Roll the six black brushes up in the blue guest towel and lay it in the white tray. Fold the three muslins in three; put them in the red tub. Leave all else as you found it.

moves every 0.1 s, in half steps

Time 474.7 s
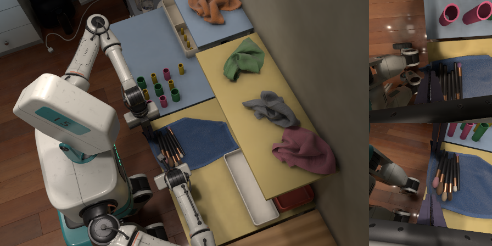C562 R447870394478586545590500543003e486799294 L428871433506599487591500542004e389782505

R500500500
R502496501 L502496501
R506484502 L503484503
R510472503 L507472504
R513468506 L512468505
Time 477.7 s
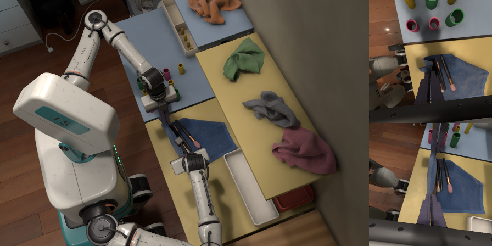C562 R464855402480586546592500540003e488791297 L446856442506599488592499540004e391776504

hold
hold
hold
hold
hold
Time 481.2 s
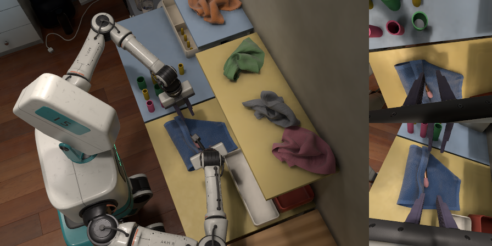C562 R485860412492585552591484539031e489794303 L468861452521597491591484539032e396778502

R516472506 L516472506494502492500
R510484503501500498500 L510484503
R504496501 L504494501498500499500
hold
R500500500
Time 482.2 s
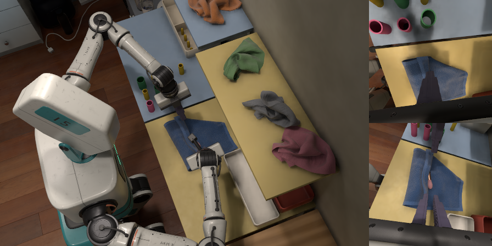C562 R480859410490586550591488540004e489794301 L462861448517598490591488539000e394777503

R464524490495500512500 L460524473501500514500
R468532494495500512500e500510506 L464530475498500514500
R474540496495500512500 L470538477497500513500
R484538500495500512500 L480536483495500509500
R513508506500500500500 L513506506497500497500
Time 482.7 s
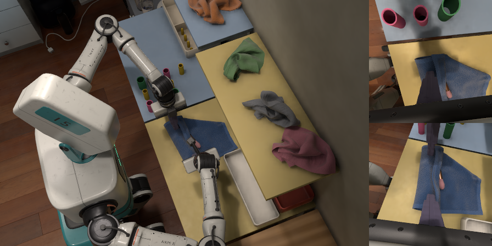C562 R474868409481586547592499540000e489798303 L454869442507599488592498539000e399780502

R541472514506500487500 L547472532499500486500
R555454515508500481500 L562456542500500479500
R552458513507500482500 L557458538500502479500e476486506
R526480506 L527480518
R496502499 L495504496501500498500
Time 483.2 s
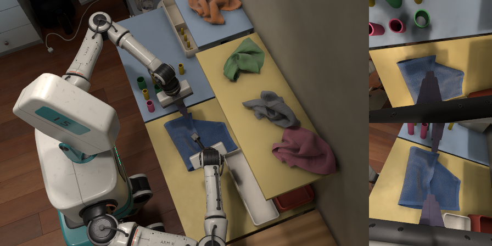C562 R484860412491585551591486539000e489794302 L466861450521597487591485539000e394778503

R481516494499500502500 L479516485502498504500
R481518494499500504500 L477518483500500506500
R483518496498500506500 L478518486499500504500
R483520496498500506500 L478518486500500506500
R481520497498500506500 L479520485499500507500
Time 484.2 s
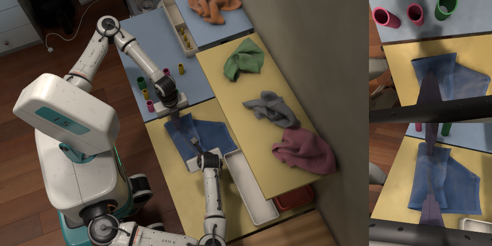C562 R477871410480586546592499540000e489799304 L457871443507599487592499539000e400781501

R518510510 L521508510
R522506511 L527506512
R523506509500500500500 L527506512
R523508509 L527508512
R522506511 L527510512
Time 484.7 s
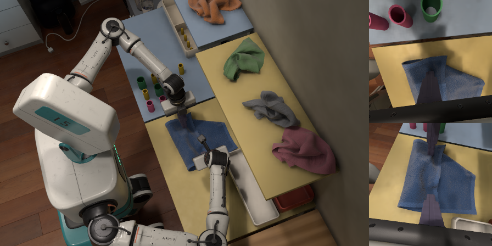C562 R483873413480586546592500540000e489801308 L463873446506599487592500539000e404782500

R522506511 L528510513500500500500
R521504510 L529508512
R519502508 L528506511
R516496506 L521500510
R510490503 L516492509
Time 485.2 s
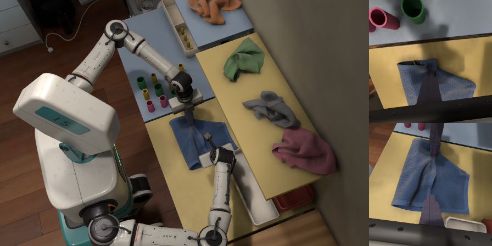C562 R488873415480586546592500540000e489802311 L470874449505599487592500539000e407784498

R502480501 L509482505e501486498
R494476498 L500478500
R494484498 L497484497
R498494499
hold
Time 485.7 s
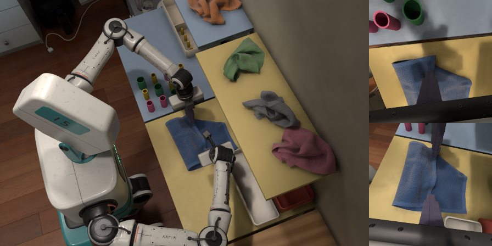C562 R487869415480586546592500540000e489800310 L470870449506599487592500539000e407781498

hold
hold
hold
hold
hold
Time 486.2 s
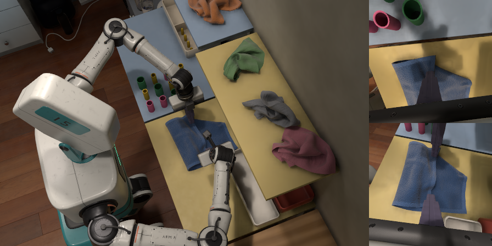C562 R487869415480586546592500540000e489800310 L470870449506599487592500539000e407781498

hold
hold
hold
R493504496500500500534 L492506512498500506510
R485508493 L483510523495500512500
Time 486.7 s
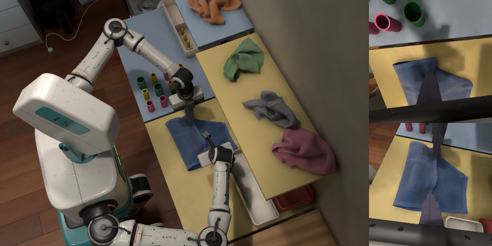C562 R486870414480586546592500540000e489800310 L469871451503599486592503539000e407781498

R482510493 L480512527494500513500
R485510493 L482510524495500512500
R488510492e500500494 L489512517
R491512495e500500497 L495516506
R493510499 L499516502
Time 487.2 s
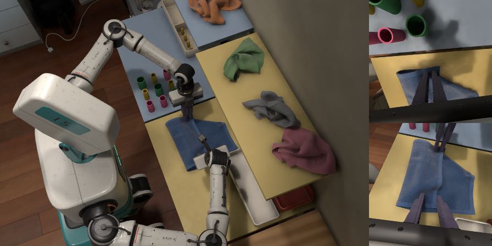C562 R483873413480586546592500540034e489801308 L466875455496598483591510539010e405784499

R494512498 L498514499500500500505
R497508497 L497510497
R498504499 L497504497500500500505
R498502499 L494502498
L494502498500500500506
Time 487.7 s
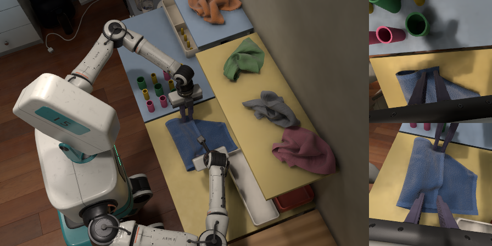C562 R482874412480586546592500540034e489801308 L465876455497598483591510539025e405785499

R500502500 L493502496501500498500
R500504500 L493502496501500498505
L493500496
R500502500 L494500498500500500505
R500502500 L494500498
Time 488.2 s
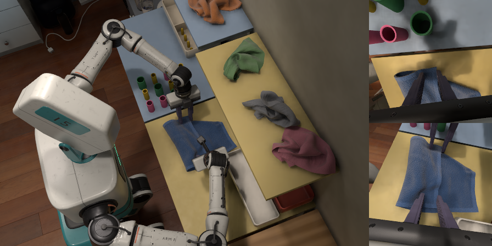C562 R482875412480586546592500540034e489802308 L464876454498599484592509539034e404784500

L496500499501500498500
R499504502 L497502500502500494500
L498504499504500493500
L498504499505500491500
R500502500 L500504500503500490500
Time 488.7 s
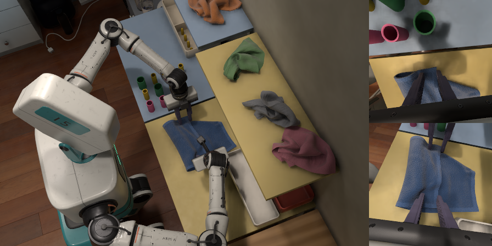C562 R482875412480586546592500540034e489802308 L463876454503599486592503539034e401784501

L500504500502500494500
hold
hold
L498498499501500496500
R500502500 L498492499504500493500
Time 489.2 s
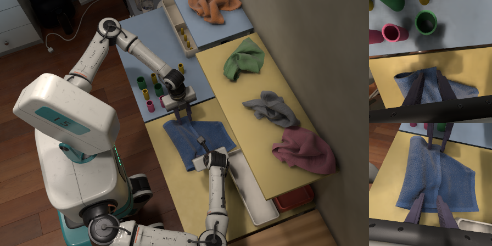C562 R482875412480586546592500540034e488802308 L463876454507599488592499539034e400784501

L496488499504500493500
L497488500504500493490
L498494499502500494490
L498500499501500498490
hold
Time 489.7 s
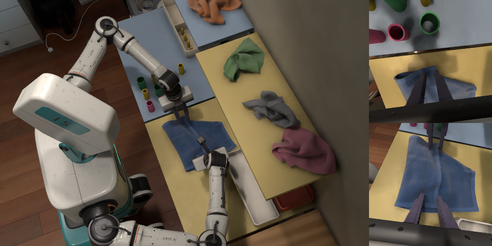C562 R482875412480586546592500540034e488802308 L462874453512599491592493539025e397783502

L498502499500500500503
hold
L498502499e500492500
L500504500497500503500
L500506500496500505500
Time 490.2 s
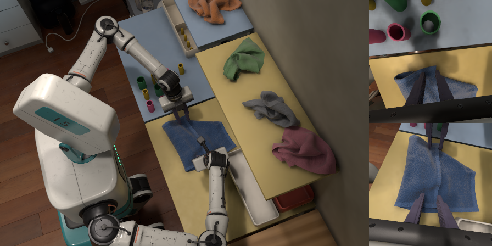C562 R482875412480586546592500540034e489802308 L462875453511599490592494539027e398782502

L500508500498500506500
L500508500498500506500
L500508500498500506500
L500506500498500506500
hold
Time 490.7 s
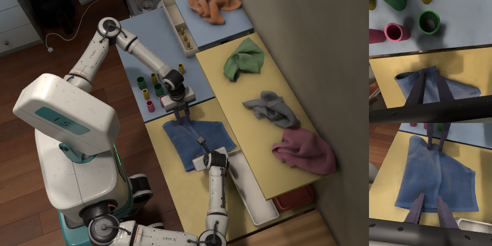C562 R482875412480586546592500540034e489802308 L462876453506599487592500540027e400783501

L500504500
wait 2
R500502500500500500495 L500504500500500500496
hold
L500502500500500500495
hold
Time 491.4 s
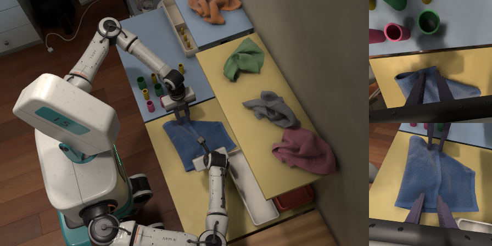C562 R482875412480586546592500540033e488802308 L462876453506599487592500540027e400783501

hold
hold
R500502500500500500496 L499504502500500500497
hold
L502504501
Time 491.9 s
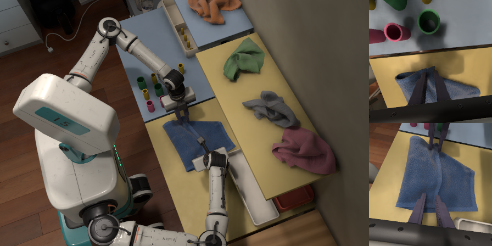C562 R482875412480586546592500540025e488802308 L462876453506599487592500540020e400783501

R500502500499500502495 L502504501500500500497
L502502501500500500496
hold
hold
R502502501500500500496 L502504501501500498497
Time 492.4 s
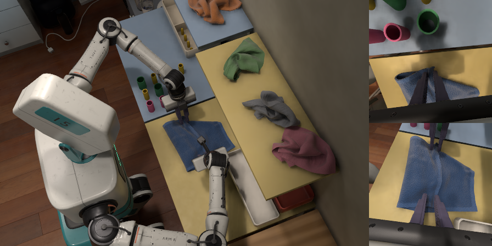C562 R482875412479586546592501540020e488802308 L462876453505599487592500539016e400783501

hold
hold
hold
R500502500500500497495 L502504501500500500496
hold
R503502500500500500500
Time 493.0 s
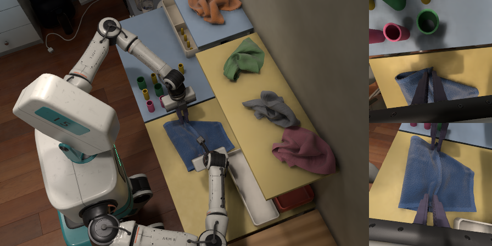C562 R481875412480586546592500540012e489802308 L462876453506599487592500539011e400783501

hold
R500502500500500500497 L502504501500500500497
R500502500500500500505 L502504501500500500504
R502502501500500500508 L500504503
hold
hold
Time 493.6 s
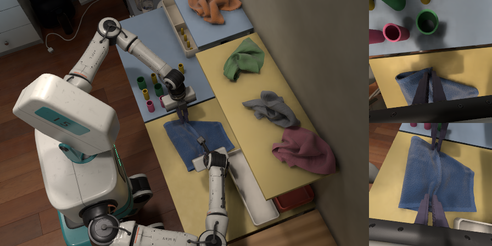C562 R482876412480586546592500540009e488802308 L463876453506599487592500539009e400783501

R503502500500500500504 L502504501502500501492
hold
L502504501501500498497
hold
L500504503500500500500
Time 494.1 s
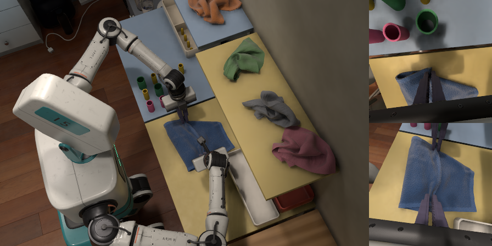C562 R482875412479586546592500540008e488803308 L463876453506599487592500539007e400783501

hold
R500502500498500499490
hold
hold
hold
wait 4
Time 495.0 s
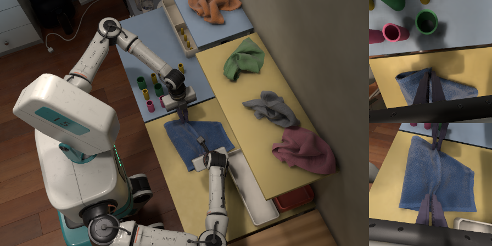C562 R482876412480587546592500540006e489802308 L463876453506599487592500539007e400783501

R498490499 L497492500
R496478499 L496480499
R494470498 L493472496
R493470496e502480494 L491470495
R491470495e502480494 L490472497
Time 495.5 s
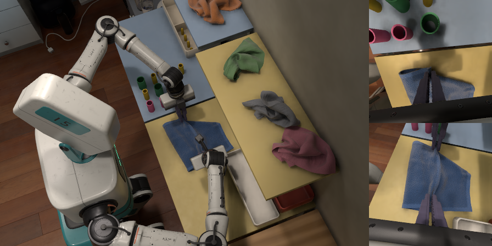C562 R480870412480587546592500540006e489799307 L461871453506599487592500539007e398781502

R488472495e501486490 L490474497
R487474494e501486490 L487474494
R485476493e501484490 L485474493
R482476493 L482476493
R482478493 L484480494
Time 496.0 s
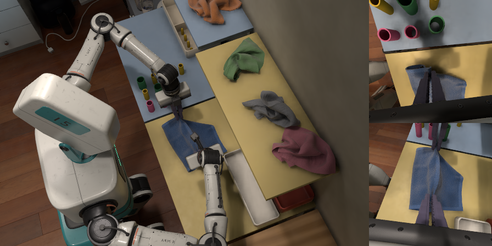C562 R477864410480587546592500540006e489795304 L458865451506599487592500539007e395779503

R488488495 L491488495
R497496497
hold
hold
hold
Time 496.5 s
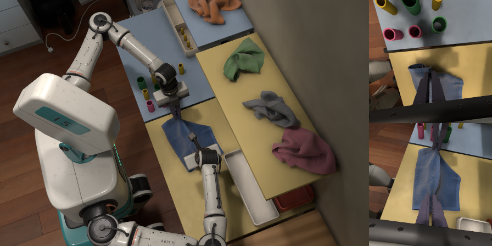C562 R475861409480587546592500540006e489794304 L456862451506599487592500539007e394778503

hold
hold
hold
hold
hold
